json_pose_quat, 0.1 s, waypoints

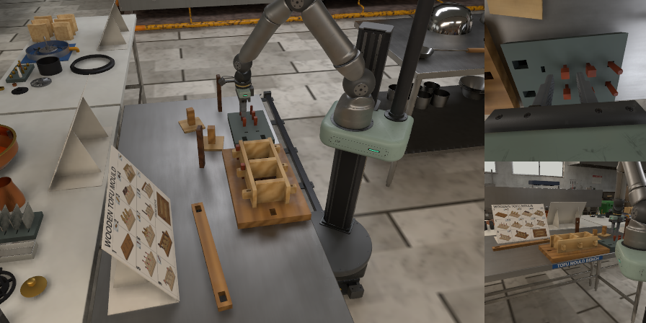R 94 -453 106, 0 0 -100, -81 -59 0, 36. Base. Camera 1421 211 969, -71 -36 -61, -45 90 -1
{"arm": {"position": [0.094, -0.453, 0.106], "rotation": [0.001, 0.890, -0.455, 0.001], "gripper": 0.036}, "base": [0.000, 0.000, 0.000]}

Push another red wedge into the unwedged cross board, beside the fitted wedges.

{"arm": {"position": [0.095, -0.453, 0.105], "rotation": [0.002, 0.892, -0.452, -0.001]}}
